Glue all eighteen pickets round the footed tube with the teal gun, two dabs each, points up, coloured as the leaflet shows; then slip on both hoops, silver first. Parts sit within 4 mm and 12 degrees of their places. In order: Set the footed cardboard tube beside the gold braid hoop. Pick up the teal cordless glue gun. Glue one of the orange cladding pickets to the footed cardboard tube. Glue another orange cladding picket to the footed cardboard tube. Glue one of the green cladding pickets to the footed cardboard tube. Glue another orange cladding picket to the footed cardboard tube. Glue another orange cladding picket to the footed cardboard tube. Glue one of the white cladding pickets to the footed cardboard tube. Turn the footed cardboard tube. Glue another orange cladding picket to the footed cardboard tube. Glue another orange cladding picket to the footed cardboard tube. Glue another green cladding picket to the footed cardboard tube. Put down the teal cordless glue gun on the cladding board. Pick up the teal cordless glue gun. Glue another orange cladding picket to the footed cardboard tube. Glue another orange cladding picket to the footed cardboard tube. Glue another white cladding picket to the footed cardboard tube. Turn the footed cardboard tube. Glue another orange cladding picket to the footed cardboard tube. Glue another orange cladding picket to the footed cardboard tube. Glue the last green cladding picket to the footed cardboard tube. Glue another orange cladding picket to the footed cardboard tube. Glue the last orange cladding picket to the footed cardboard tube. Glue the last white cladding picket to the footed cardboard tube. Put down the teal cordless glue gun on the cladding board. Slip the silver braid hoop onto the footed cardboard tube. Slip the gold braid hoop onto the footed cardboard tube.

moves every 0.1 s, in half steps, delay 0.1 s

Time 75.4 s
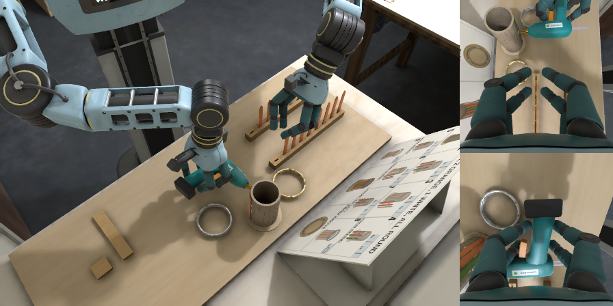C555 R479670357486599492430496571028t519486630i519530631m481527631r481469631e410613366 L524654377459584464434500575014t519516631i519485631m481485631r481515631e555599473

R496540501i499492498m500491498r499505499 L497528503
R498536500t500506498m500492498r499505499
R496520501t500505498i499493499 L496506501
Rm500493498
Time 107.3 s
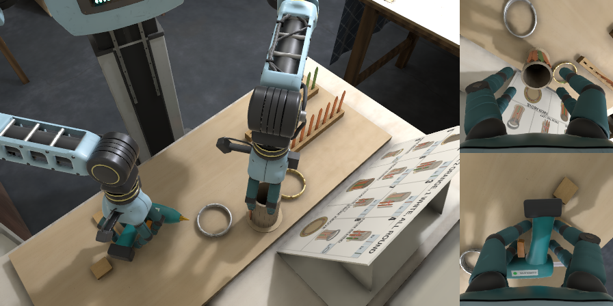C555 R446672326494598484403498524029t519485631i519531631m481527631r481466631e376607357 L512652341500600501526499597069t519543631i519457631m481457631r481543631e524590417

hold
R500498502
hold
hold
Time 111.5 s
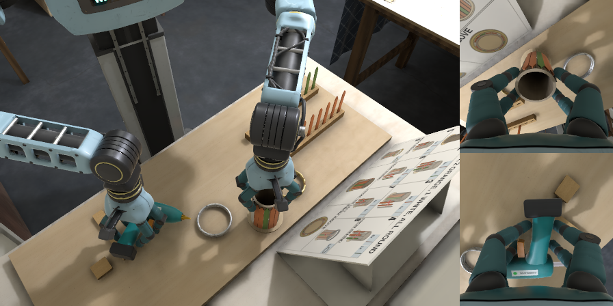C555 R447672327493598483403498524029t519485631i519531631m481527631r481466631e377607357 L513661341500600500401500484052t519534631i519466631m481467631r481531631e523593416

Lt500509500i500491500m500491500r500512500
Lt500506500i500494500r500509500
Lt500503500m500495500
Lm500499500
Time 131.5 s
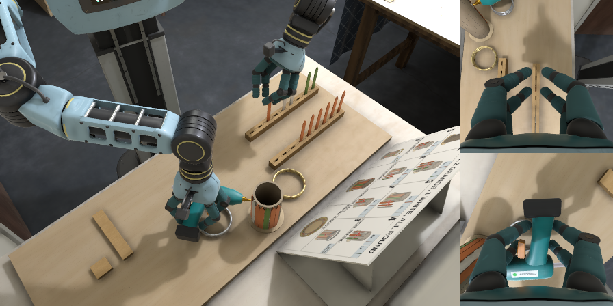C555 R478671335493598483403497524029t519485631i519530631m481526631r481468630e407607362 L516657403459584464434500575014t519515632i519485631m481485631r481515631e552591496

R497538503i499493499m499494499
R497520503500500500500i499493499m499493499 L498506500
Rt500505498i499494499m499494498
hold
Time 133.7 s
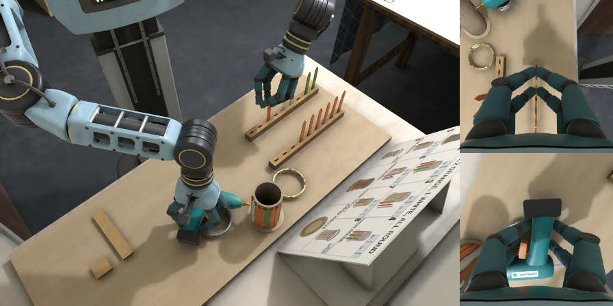C555 R478676335493598484403497524028t519486630i519530631m481526631r481471630e408609363 L516659403459584464434500575000t519505631i519493631m481492631r481507631e552591495

hold
Rt499509497i499487497m500487496r500507498 L496484501
Rt499507498i499489498m500490497r500505499 L496460501
Rt500506498i499490498m500491498r500504499 L490440494497494497500
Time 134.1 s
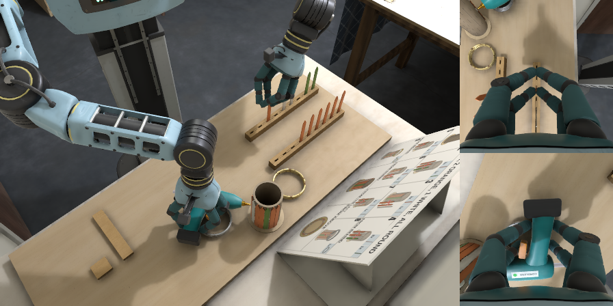C555 R478676335493598484403497524028t519485630i519530631m481526631r481470630e408609363 L516658403459584464434500575000t519506631i519493631m481492631r481507631e552591495

Ri499492498m500492498r500504499 L481432480496482493500
Rt500506498m499493498r500503499 L469448456493470487500i500504498
Ri499493499r500504500 L460474433492462485500
R484498502500502500500t500505499i499493499m500494499 L454498418492460485500
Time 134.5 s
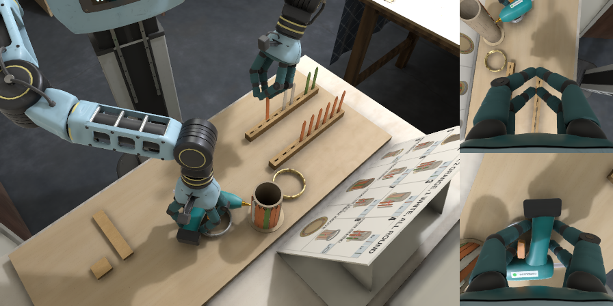C555 R477676336493598483403497524029t519485631i519530631m481526631r481467630e408609363 L513648397470585457424506565000t519505631i519493631m481492631r481507631e553588492

R463498507500504500500i499493499 L451510411491460486500
R432494510500508500500 L450514409490460484500
R407488507500510500500i499494499r500505499 L448514409488460484500t500498498
R393484500502512500500 L448514407488460484500i500504498
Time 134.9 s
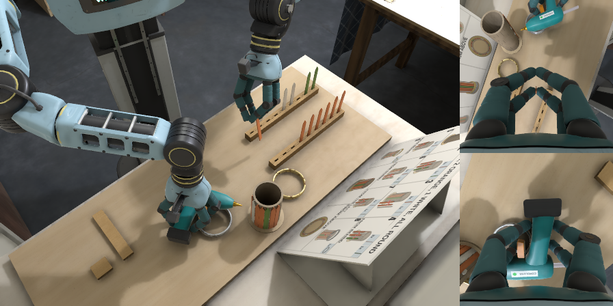C555 R471676336492598483404497526029t519485631i519530631m481527631r481467631e402609361 L507650383487585449413515547000t519505631i519493631m481492631r481507631e555584475

R388480495502512500500 L447514405488460484500t500498499e464494344
R396480493502512500500m500494499 L453514410488462484500e449500352
R410482492502510501500 L459514421491466486500e444504371
R435486495502508501500 L468510444493474489500
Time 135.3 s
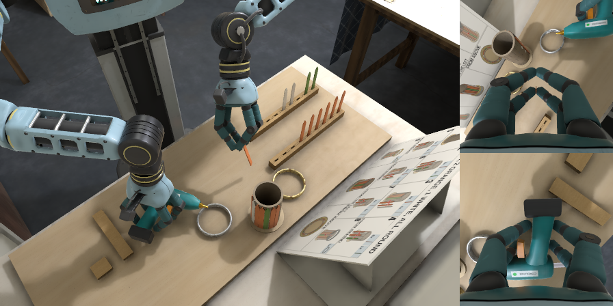C555 R451673335492598484406498534029t519485631i519531631m481527631r481467630e380608357 L498652365509582443406527523000t519506631i519493630m481492631r481507631e548583444

hold
L494502491
L500500502
L501500504498500500500
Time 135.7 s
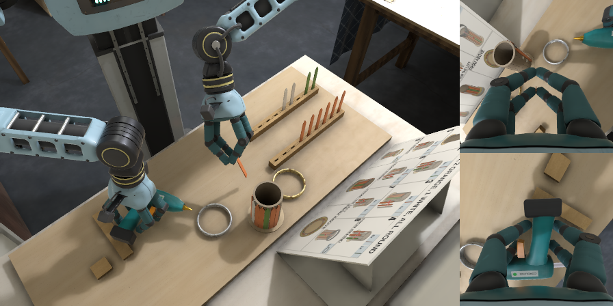C555 R446672335491598485407497535029t519485631i519531631m481527631r481467630e377607357 L496653361515581443406529516000t519506631i519493630m481492631r481507631e544583437

R499498502
Lt500498499
hold
Li500503499
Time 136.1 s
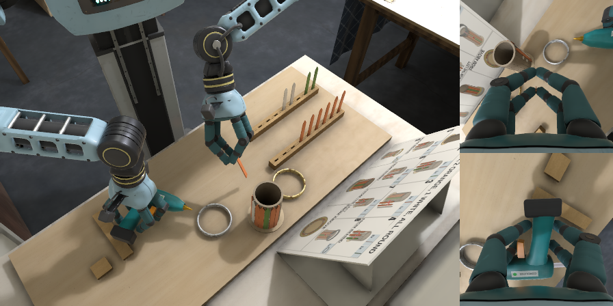C555 R446672335491598485407497535029t519485631i519531631m481527631r481467630e377607357 L496653361515580442406529516000t519506631i519493630m481492631r481507631e544584438

hold
R502498501 L503500503
hold
hold
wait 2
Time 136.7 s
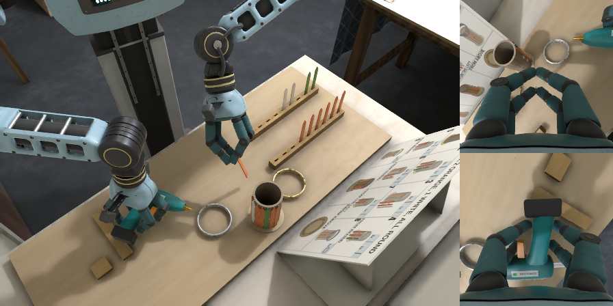C555 R447672335491598485407497535029t519485631i519531631m481527631r481467630e377607357 L496653361515580442406529516000t519506631i519493631m481492631r481507631e544584438

L504504481
L506510455
L507514433
L503514423e470508458
L502514428498502500500
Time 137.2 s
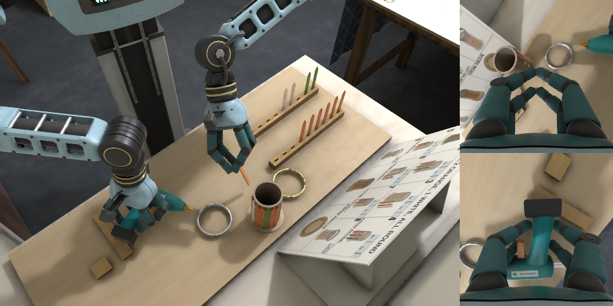C555 R447672335491598485407497535029t519485631i519531631m481527631r481467630e377607357 L497655353515580443406529516000t519506631i519493631m481492631r481507631e541585433

L502512438
L505510458
L504508472
L505506485
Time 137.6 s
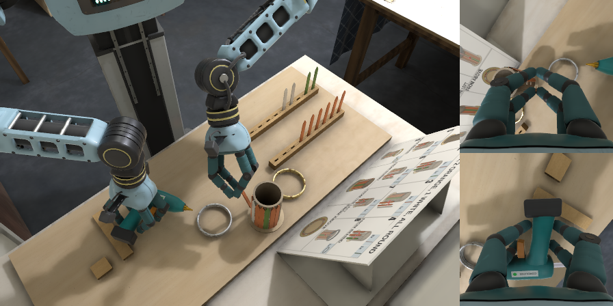C555 R447672335491598485407497535029t519485631i519531631m481527631r481467630e377607357 L498658342515580442406529517000t519506631i519493631m481492631r481507631e537587428

L502504491
L501504498
L500504500500500498500
L499502502498500492500t500502500i500499499m500500499r500500499
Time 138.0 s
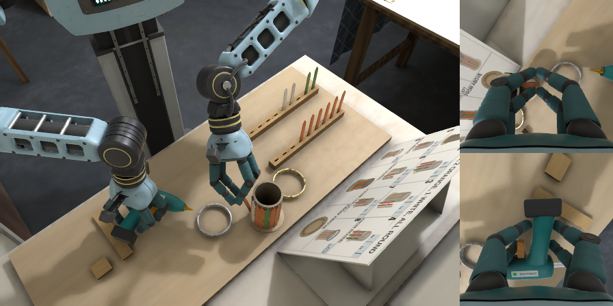C555 R447672335491598485407497535029t519485631i519531631m481527631r481467630e377607357 L498659341514580442406529517000t519506631i519493631m481492631r481507631e537588428

L495498503498500484500t500510500i500491500m500493500r500507500
L493496504495498470500t500515500i500487500m500488500r500512500
L491494504493500461500i500488501r500512501e461488464
L491494504492500455500r500508500
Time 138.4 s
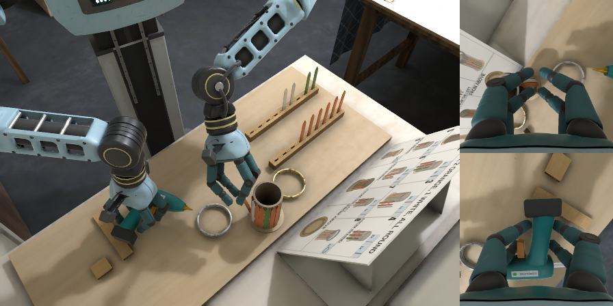C555 R447672335491598485407497535029t519485631i519531631m481527631r481467630e377607357 L498659341521578441409537516012t519514631i519486630m481487631r481512631e535588426

L493492504491500453500i500497500
L495492503493498450500i500499500r500501500
L499492502492498455500t500499500i500501500
L510490500495500468500i500501500
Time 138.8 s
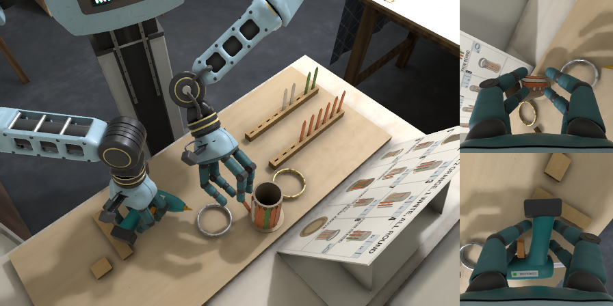C555 R447672335491598485407497535029t519485631i519531631m481527631r481467630e377607357 L497658341541566437422561514026t519521631i519479631m481480631r481520631e527586419

L522492499
L530492497499500494500
L531496499
Rt499505498r501504500 L523496501e508490506
